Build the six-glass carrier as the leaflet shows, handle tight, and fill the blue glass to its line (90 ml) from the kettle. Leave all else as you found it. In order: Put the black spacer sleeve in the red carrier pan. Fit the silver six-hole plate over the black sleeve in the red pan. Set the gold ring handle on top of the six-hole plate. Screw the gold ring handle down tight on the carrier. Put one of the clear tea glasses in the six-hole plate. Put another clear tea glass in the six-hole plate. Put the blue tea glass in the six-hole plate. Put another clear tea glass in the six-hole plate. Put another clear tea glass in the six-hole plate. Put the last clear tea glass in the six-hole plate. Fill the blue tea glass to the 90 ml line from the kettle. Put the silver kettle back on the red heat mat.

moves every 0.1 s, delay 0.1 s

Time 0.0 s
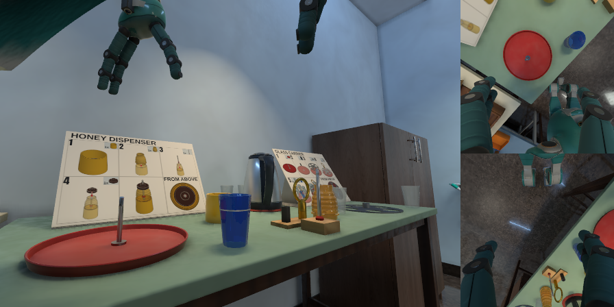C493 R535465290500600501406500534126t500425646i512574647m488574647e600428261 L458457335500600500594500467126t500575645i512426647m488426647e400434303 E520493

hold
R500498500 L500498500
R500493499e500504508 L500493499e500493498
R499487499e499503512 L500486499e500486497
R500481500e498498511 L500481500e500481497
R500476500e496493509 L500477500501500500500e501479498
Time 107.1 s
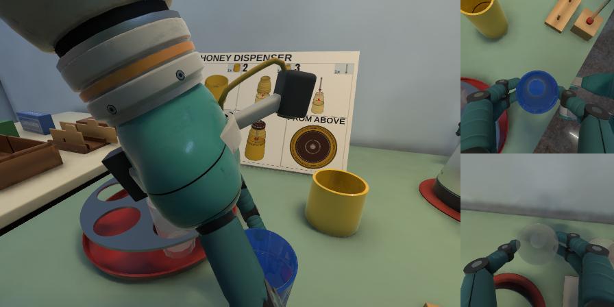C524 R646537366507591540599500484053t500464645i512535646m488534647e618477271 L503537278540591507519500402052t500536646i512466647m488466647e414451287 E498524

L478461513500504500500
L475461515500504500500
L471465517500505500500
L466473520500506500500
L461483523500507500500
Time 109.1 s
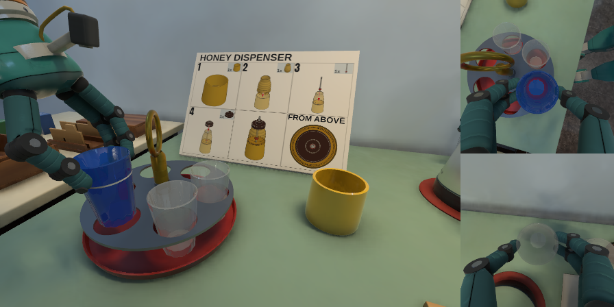C524 R646535366507591540599500484053t500464645i512535646m488534647e619476272 L460529302541591497493500400052t500536646i512466647m488466647e380448263 E498524

L500522500e505507507
L500520500
L500516499
L500513499t500493499i500505499m500506499
L500506500t500498500i500502500m500502500
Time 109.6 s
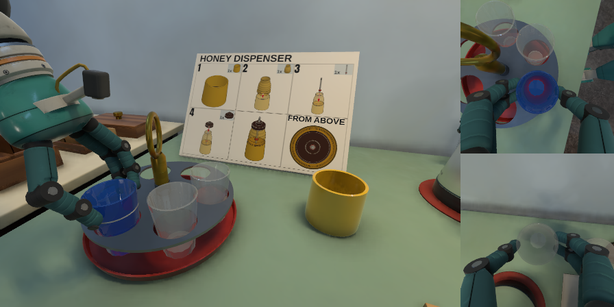C524 R646536366506591540599500484053t500464645i512535646m488534647e618477272 L460540301541591496493500400052t500536646i512466647m488466647e381453265 E498524

Lt500501500i500499500m500499500
Lt500502500i500498500m500498500
Lt500503500i500496500m500496500
Lt500504500i500496500m500495500
L500500500t500505500i500494500m500494500
Lt500503500
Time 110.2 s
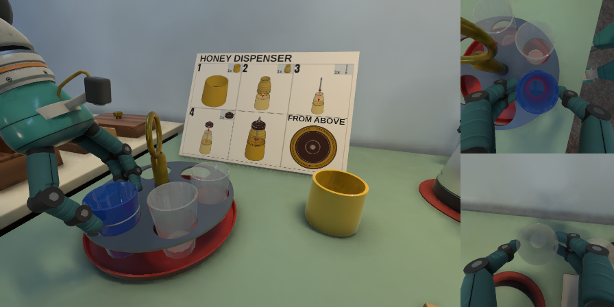C524 R646536366506591540599500484053t500464645i512535646m488534647e618477272 L460541301541591497493500400059t500540646i512463647m488463647e381454266 E498524

hold
hold
hold
hold
R492485498500498500500 L500493500
R483470496500496500500 L500486500
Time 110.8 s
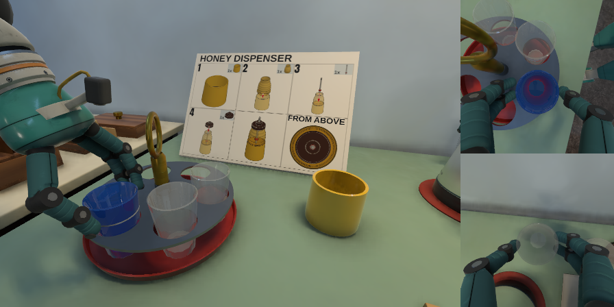C524 R645535366506591540599500484053t500464645i512535646m488534647e618477272 L460541301541591497493500400066t500542646i512459647m488459647e381454266 E498524

R477460495500496500500 L500483500
R471459495500495500500 L500486499
R463464494500493500500 L500491500
R457473492500491501500
R452484491500490501500
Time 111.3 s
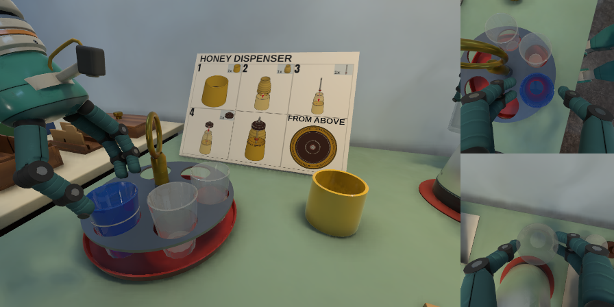C524 R627514362502591541600500496053t500464645i512535646m488534647e625466264 L460534301541591497493500400066t500542646i512459647m488459647e381451264 E498524

R449492491499489500500
R447497490499489500500
R447498491500489501500
R447500491500489501500e498498503
R448500491500489501500
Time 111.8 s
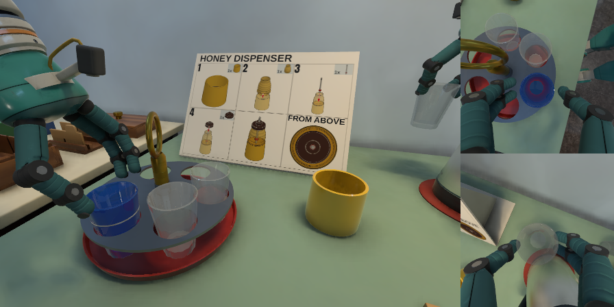C524 R601512357495591540599499514053t500464645i512535646m488534647e626465262 L460534301541591497493500400066t500542646i512459647m488459647e381451264 E498524

R447500491500489501500
R447499491500489500500
R448499490500489500500
R448500490499490501500
R447500491499490501500
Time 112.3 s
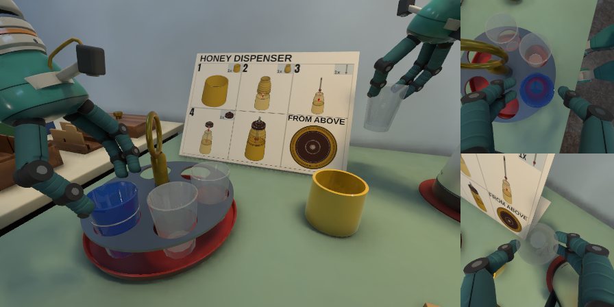C524 R572512352486591539594500534053t500464645i512535646m488534647e623466267 L460534301541591497493500400066t500542646i512459647m488459647e381451264 E498524

R447499491500489500500
R448499491500489500500
R448499491500489500500
R447500490500489500500
R447500490500490501500e475502521
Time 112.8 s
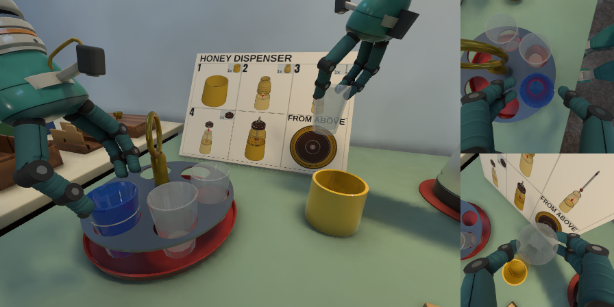C524 R543512346479591535585500553053t500464645i512535646m488534647e613469278 L460534301541591497493500400066t500542646i512459647m488459647e381451264 E498524

R448500491500490501500
R448499491500489500500
R448499491500489500500
R448500491500489500500
R448503491500489500500
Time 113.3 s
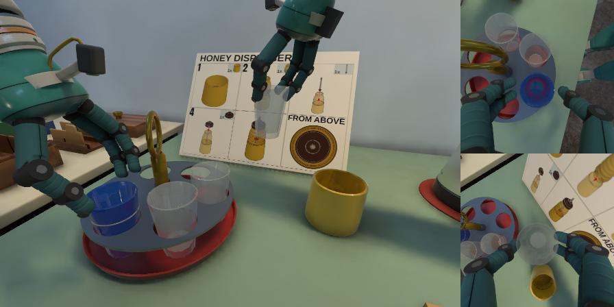C524 R514512341472591529573500568053t500464645i512535646m488534647e597471289 L460534301541591497493500400066t500542646i512459647m488459647e381450264 E498524

R448506491500489501500
R451515491500490501500
R455522492501492500500
R464524493501494500500
R473521495500495501500
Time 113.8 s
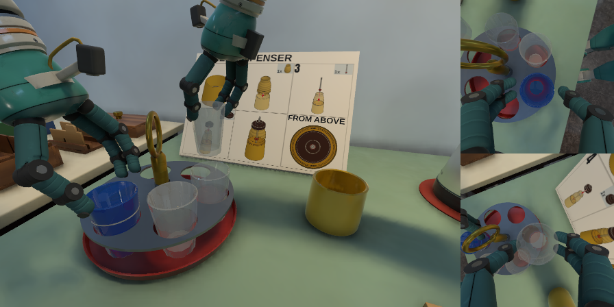C524 R487520336468591524559500581053t500464645i512535646m488534647e577475296 L460534301541591497493500400066t500542646i512459647m488459647e381451264 E498524

R486514497
hold
hold
hold
hold
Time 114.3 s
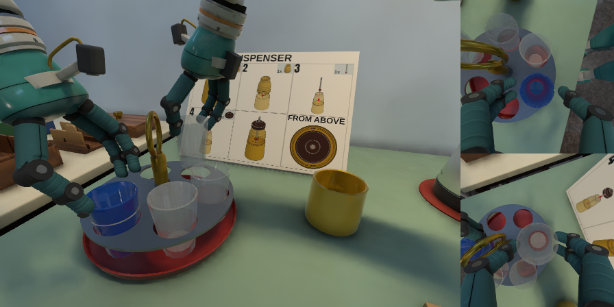C524 R482525335466591523557500582053t500464645i512535646m488534647e572479297 L460534301541591497493500400066t500542646i512459647m488459647e380450264 E498524

R501507500
R502515500
R502521500
R501522500
R500522500
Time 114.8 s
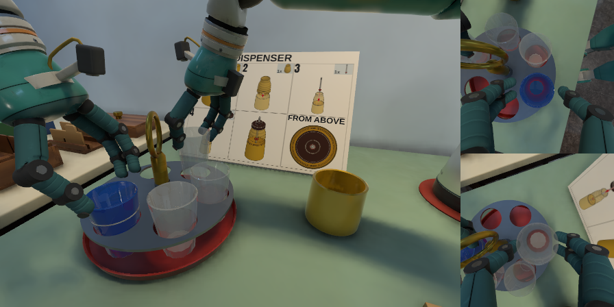C524 R483533335466591523557500582053t500464645i512535646m488534647e572483296 L460534301541591497493500400066t500542646i512459647m488459647e380451264 E498524

R500519500
R500515499
R500512500t500507499i500494499m500494499
R500506500t500502500i500498500m500498500
Rt500499500i500501500m500501500
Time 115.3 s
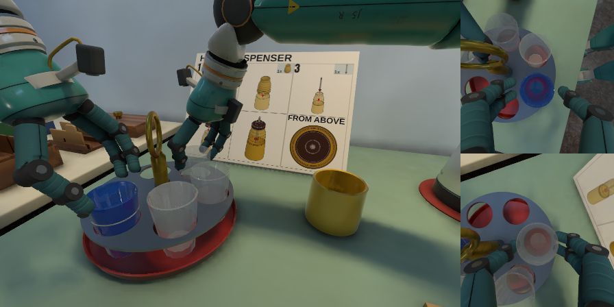C524 R482540335466591523557500582054t500463645i512535646m488534646e572487295 L460534301541591497493500400066t500542646i512459647m488459647e380451264 E498524

Rt500498500i500502500m500503500
Rt500497500i500504500m500504500
Rt500496500i500504500m500505500
Rt500496500i500505500m500506500
Rm500504500
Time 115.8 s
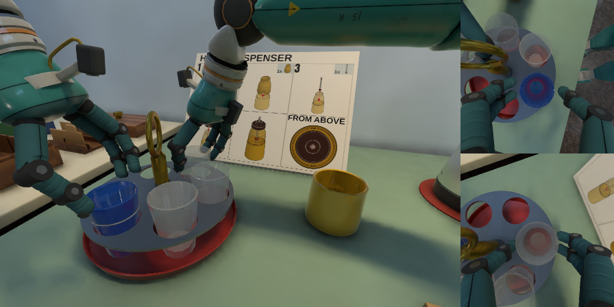C524 R483540335466591523557500582062t500460645i512539647m488538647e572487295 L460534301541591497493500400066t500542646i512459647m488459647e380451264 E498524

hold
hold
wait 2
R500488501 L495492505500494500500
R501475503 L490485510500487500500
R506466512500504500500 L488480513500484500500
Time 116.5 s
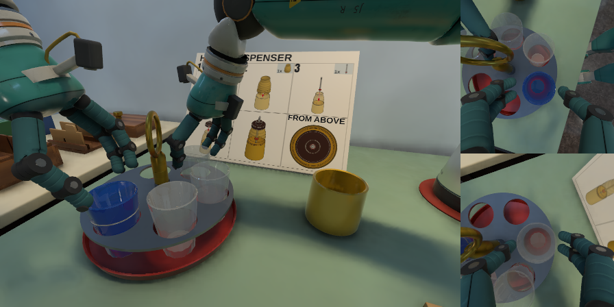C524 R483537335466591523557500582066t500458645i512541646m488541647e572486295 L458531303541591499499500400066t500542646i512459647m488459647e380450263 E498524

R513465522500508499500 L487480513500483500500e495485488
R516462529500510499500 L487479514500482500500e495486488
R518462531500511500500 L487479514500482500500
R518462532500512500500 L487479514500482500500
R518460533500511500500 L487478515500482500500
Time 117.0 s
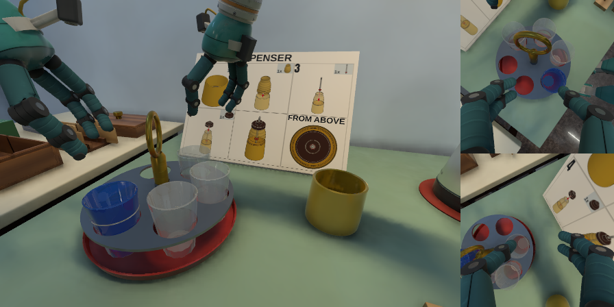C524 R490517349471591528570500572066t500458645i512541646m488541647e573475297 L451520310539591513532500405066t500542646i512459647m488459647e377444256 E498524

R518461533500511500500 L487479514500482501500
R517462532500511500500 L487479514500482501500
R515465528500510499500 L487479514500482500500
R513471523501509499500 L487479514500482500500
R508484514 L488479514500482500500
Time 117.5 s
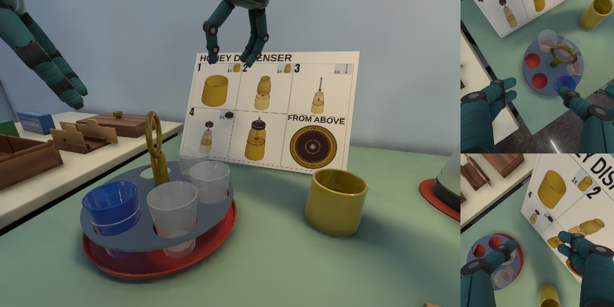C524 R499496366477592533582500557066t500458645i512541646m488541647e568462298 L444509319532591525562500422066t500542646i512459647m488459647e375439252 E498524

R503495505 L488479514500482500500
L488479515500482501500
L488479514500482501500e504489499
L489481513500484500500
L490483511501486500500
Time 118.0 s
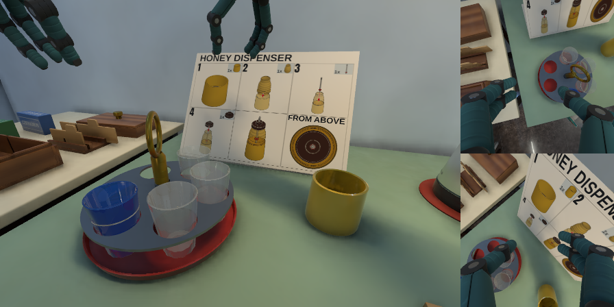C524 R501494368478591534584500554066t500458645i512541646m488541647e566459298 L436496327521591535586500449066t500542646i512459647m488459647e376434250 E498524

L494490507501492500500
hold
hold
hold
B500500498
B500499493
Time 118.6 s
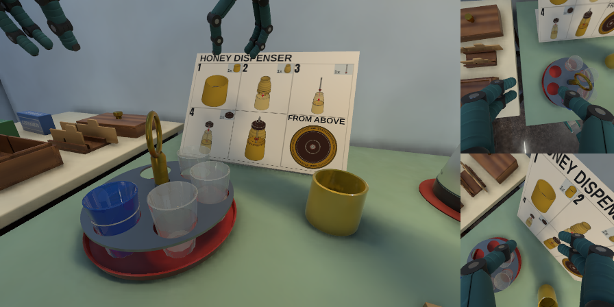C524 R501494368478591534584500554066t500458645i512541646m488541647e566459298 L434494329518591537590500455066t500542646i512459647m488459647e377434250 E498524

B501497486
B501496479
B501495472
B501494465
B502493458
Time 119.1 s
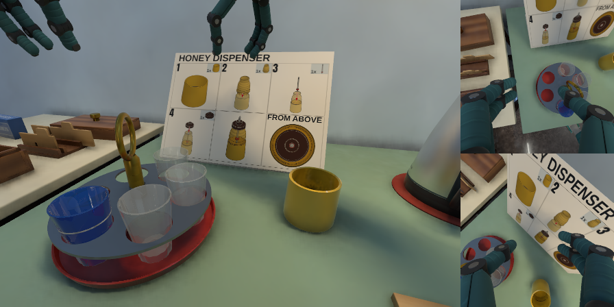C524 R501494368478591534584500554066t500458645i512541646m488541647e566459298 L435494329518591537589500455066t500542646i512459647m488459647e377434250 E498524

B502491451
B502490445
B502489441
B502489436
B502488431
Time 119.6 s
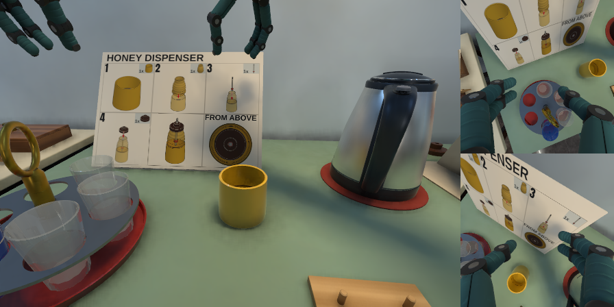C524 R501494368478591534584500554066t500458645i512541646m488541647e563459300 L435494329518591537589500455066t500542646i512459647m488459647e375434247 E498524

B503487427
B503487424
B503486421
B503486419
B502485418
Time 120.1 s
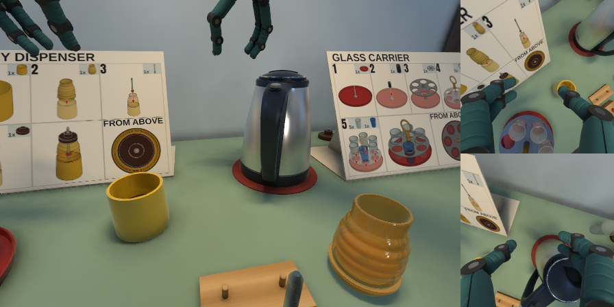C524 R501494368478591534584500554066t500458645i512541646m488541647e562459300 L435494329518591537589500455066t500542646i512459647m488459647e375434246 E498524

B502485417
B503485417
B503486417
B503486418
B503486420
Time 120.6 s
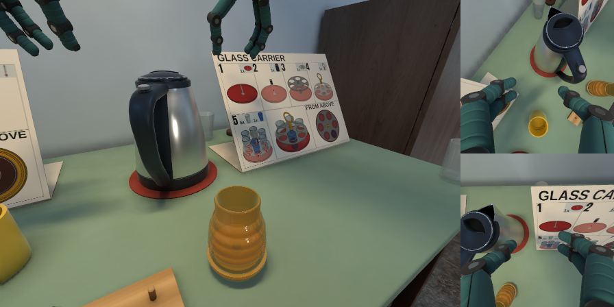C524 R501494368478591534584500554066t500458645i512541646m488541647e562459300 L435494329518591537589500455066t500542646i512459647m488459647e374434246 E498524

B502486424
B502487427
B502488430
B503488434
B503489439
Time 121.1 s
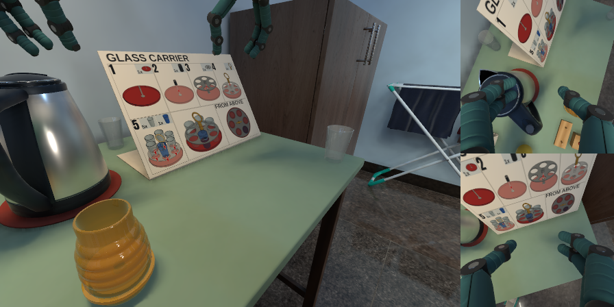C524 R501494368478591534584500554066t500458645i512541646m488541647e563459300 L435494329518591537589500455066t500542646i512459647m488459647e375434247 E498524

L500500500 B502490444
B501491450
B501492456
B502494463
B502495470
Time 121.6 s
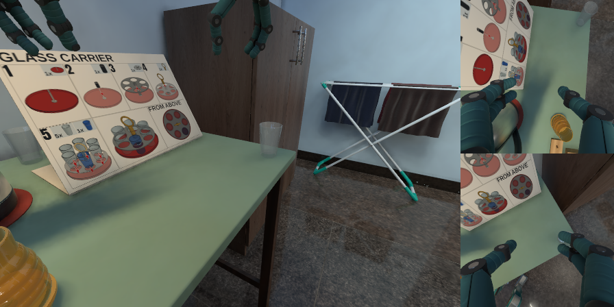C524 R501494368478591534584500554066t500458645i512541646m488541647e566459298 L434493329518591537590500455066t500542646i512459647m488459647e377434250 E498524

B501496477
B500497484
B500498491
hold
hold
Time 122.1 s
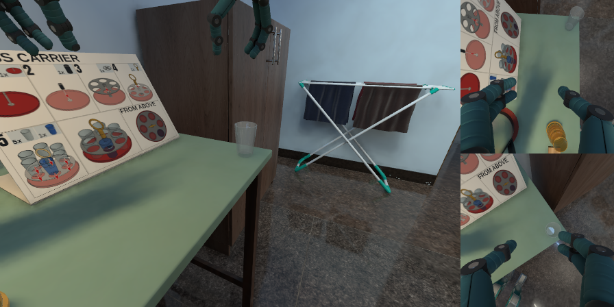C524 R501494368478591534584500554066t500458645i512541646m488541647e566459298 L434494329518591537590500455066t500542646i512459647m488459647e377434250 E498524

hold
hold
hold
hold
hold
R503515505500498500500t500493500i500507500m500508500 L493487502500499500500t500508500i500492500m500492500
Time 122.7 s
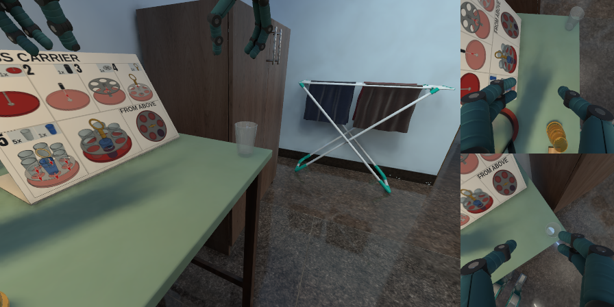C524 R501494368478591534584500554066t500458645i512541646m488541647e566459298 L434494329518591537589500455066t500542646i512459647m488459647e377434250 E498524

R507531510500496500500t500492500i500508500 L484474505500497500500
R510542514500494500500 L472472509500495500500
R510545516500493500500i500503500 L461476513500494500500
R510548517500493501500 L453485515500492500500i500499500
R510547516500493501500 L451494515500491500500
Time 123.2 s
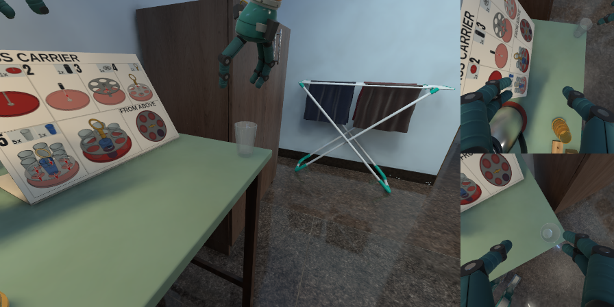C524 R506515376474591531577500563081t500450645i512549647m488549647e566470298 L417481334515591538593500465082t500550646i512451647m488451647e374434246 E498524

R509541514500494500500 L450499516500491501500e497502496
R507532511501495500500 L450500516500491501500e499501499
R504518506 L451499516500491500500e500502501
R502507502 L451501515500491500500
L450499516500491501500
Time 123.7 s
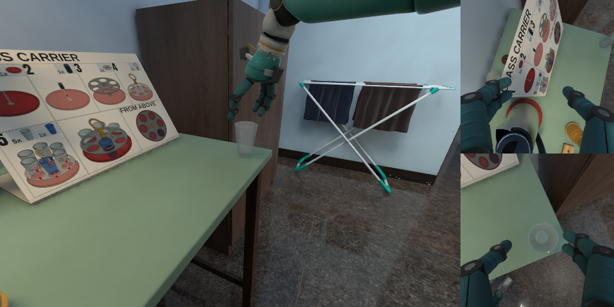C524 R509530380472591530573500569082t500450645i512549647m488549647e562477298 L390481342509591540598499481082t500550646i512451647m488451647e374435246 E498524

L450500516500491501500
L451501516500491501500
L451504516501491501500
L454513514501491500500
L459523513500491500500
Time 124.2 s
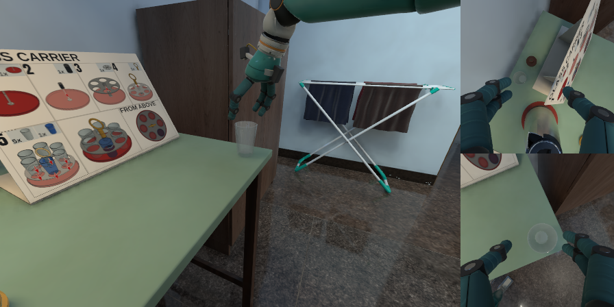C524 R509529380472591530573500569082t500450645i512549647m488549647e562477298 L363483350502591541600499497082t500550646i512451647m488451647e377439254 E498524

L470535510500494501500
L480545507501497501500e500515508
L487550504501498501500e498516504
L491551502
L493554502500499500500
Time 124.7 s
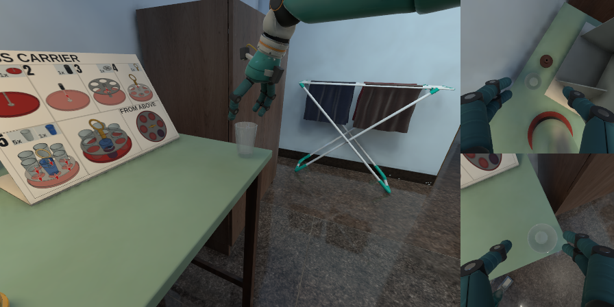C524 R509530380472591530573500569082t500450645i512549647m488549647e562477298 L352505353499591541600500504082t500550646i512451647m488451647e377447259 E498524

L493552503500498500500
L494545502
L495536501
L497521501
L499507501
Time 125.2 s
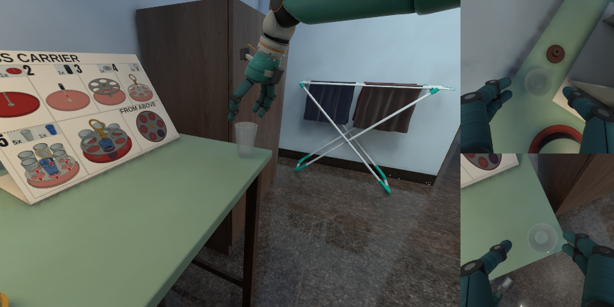C524 R509530380472591530573500569082t500450645i512549647m488549647e562477298 L349529354498591540600500505082t500550646i512451647m488451647e378460263 E498524

hold
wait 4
L499499500
hold
L500500500
hold
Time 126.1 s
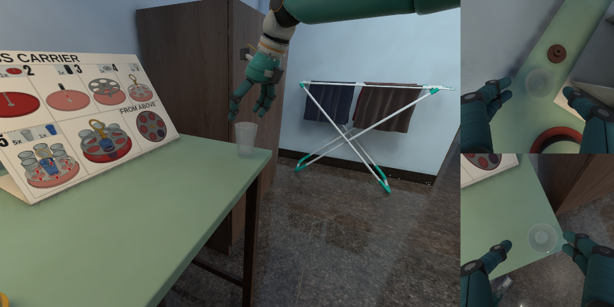C524 R509530380472591530573500569082t500450645i512549647m488549647e562477298 L349529354498591541600500505082t500550646i512451647m488451647e378461263 E498524

hold
R503507504 L502509503
R506515508 L504518505
R503520507 L503523506
R499519505 L501521506
R498517503 L500518504
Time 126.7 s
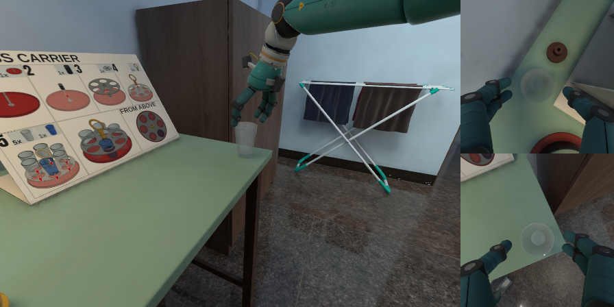C524 R510535382472591529573500569082t500450645i512549647m488549647e558479298 L350536356498591540600500505082t500550646i512451647m488451647e380465266 E498524

R498513502 L500513502
R499507501 L500507501
R500502500
hold
Rt500506500i500496500m500496500 Lt500495500i500504500m500504500
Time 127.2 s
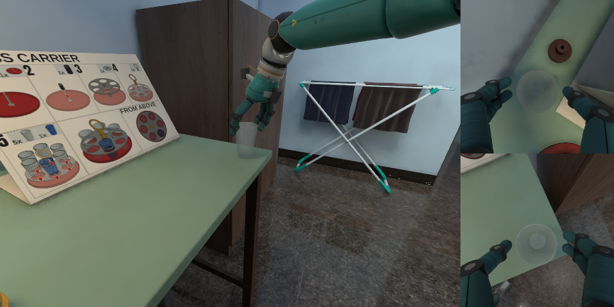C524 R509541383472591530573500569082t500450645i512549647m488549647e554481297 L350541357498591541600500505082t500550646i512451647m488451647e382470268 E498524

Rt500507500i500495500m500495500 L500501500i500505500m500505500
Ri500495500m500495500 Lm500505500
Rt500502500i500495500m500495500 Lt500498500i500505500m500505500
Rt500501500i500495500m500495500 Li500505500m500505500
Rt500504500i500495500m500495500 Lt500498500i500505500m500505500
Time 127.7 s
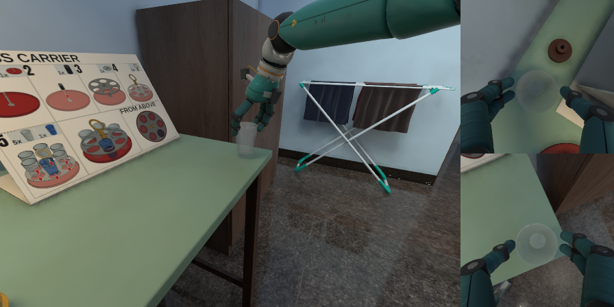C524 R509541383472591530573500569070t500456645i512544647m488544647e554481297 L350542357498591541600500505072t500546646i512456647m488456647e382470268 E498524

Rt500505500i500495500m500495500 Lt500497500i500505500m500505500
Rt500505500i500495500m500495500 Lt500496500i500505500m500505500
Rt500505500i500495500m500495500 Lt500495500i500505500m500505500
Rt500505500i500495500m500495500 Lt500495500i500505500m500505500
Rt500505500i500495500m500495500 Lt500495500i500505500m500505500
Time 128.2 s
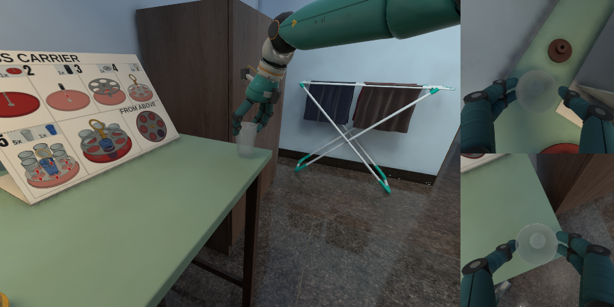C524 R509541383472591530573500569057t500462645i512536647m488536647e554481297 L350542357498591541600500505060t500541646i512464647m488464647e382470268 E498524

Rt500499500i500499500m500495500 Lt500495500i500505500m500505500
Rt500502500i500498500m500499500 Lt500499500i500501500m500505500
Rt500507499i500496499m500497499 Lt500497499i500502499m500502499
Rt500511498i500494499m500495499 Lt500493499i500505499m500504499
Ri500494499m500494499 Lt500490498i500507499m500506499
Ri500493499m500493499
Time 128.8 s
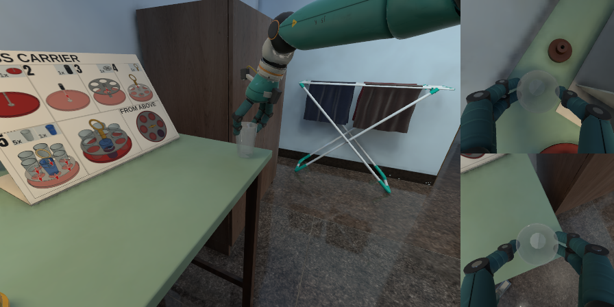C524 R509541383472591530573500569053t500464645i512535647m488534646e554481297 L350542357498591541600500505053t500537646i512467647m488467646e382470268 E498524

Rt500509499 Lt500490499i500507499m500507499
Li500508499
hold
Lm500508499
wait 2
R501490498 L500488500
R503480495500501500500 L500475500
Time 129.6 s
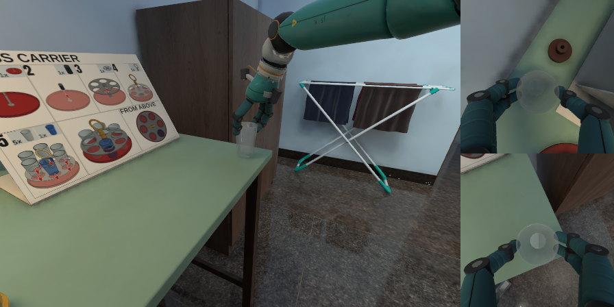C524 R509541383472591530573500569053t500464645i512535647m488534646e554481297 L350541357498591540600500505052t500537646i512467647m488467647e383470268 E498524

R508477487500504500500 L501466500
R511482478500507500500 L502465499
R514484473500509500500 L503461499
R517481466499510500500 L503454499
R519478461499511500500 L503448499e501471496
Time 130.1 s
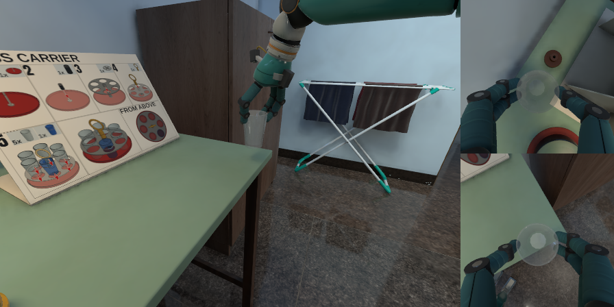C524 R516529371477591534581499558053t500464645i512535647m488534646e579478295 L351519357498591541600500506052t500537646i512467647m488467647e380457264 E498524

R520477460499512500500 L503446499
R520477461499512500500 L503446499
R519476461499512500500 L503447499
R519477460499511500500e529491485 L504447499
R519477460499511500500 L506447499
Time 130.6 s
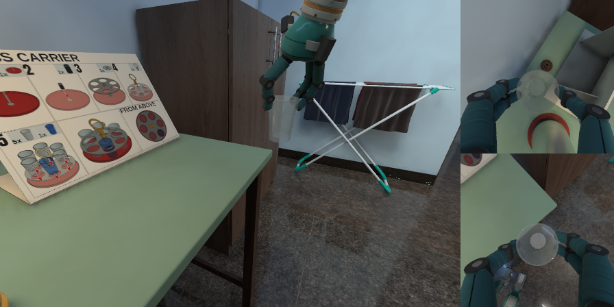C524 R526517352484591538592499540053t500464645i512535647m488534646e596472289 L352493357498591541600500506052t500537646i512467647m488467647e382446264 E498524

R520477461499512500500 L511449498
R520477461499512500500 L522456495
R519477462499512500500 L533465491
R517479466499510500500 L543479487
R513483473499508500500 L549492486
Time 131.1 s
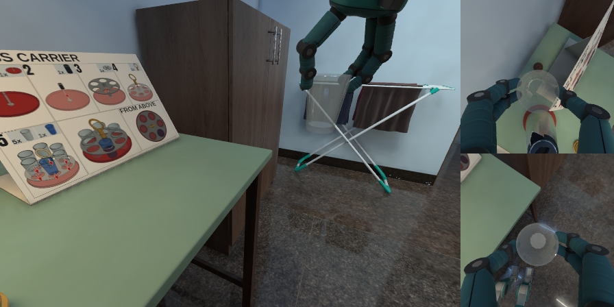C524 R537506331492591541598500519053t500464645i512535647m488534646e609466281 L364470354498591541600500506052t500537646i512467647m488467647e384435261 E498524

R506491486 L551499486
R501497497 L551501487e495490485
L552503487
L548507487
L536515489
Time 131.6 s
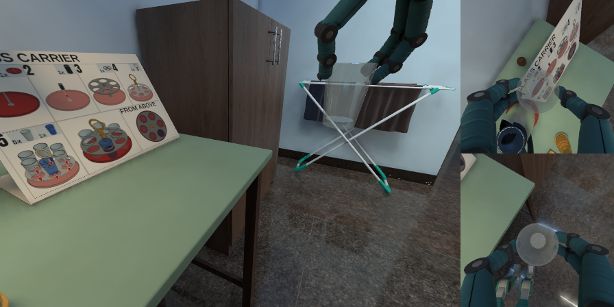C524 R540503326494591540599500514053t500464645i512535647m488534646e613463278 L394471346497591541600501506052t500537646i512467647m488467647e380429251 E498524

L522517493
L510511497
hold
hold
hold
